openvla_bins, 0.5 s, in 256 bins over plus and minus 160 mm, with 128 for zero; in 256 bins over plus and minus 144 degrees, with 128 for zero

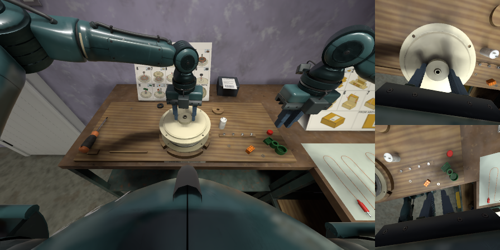R 299 -6 389, 0 67 74, 100 1 -1, 19. L -10 -31 468, -1 66 75, 100 5 -4, 54. Base. Head 0 48. Camera 463, 0 -67 -74

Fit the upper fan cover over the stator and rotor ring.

128 128 128 128 128 128 43 128 154 159 128 128 128 95 128 128 128 128 128
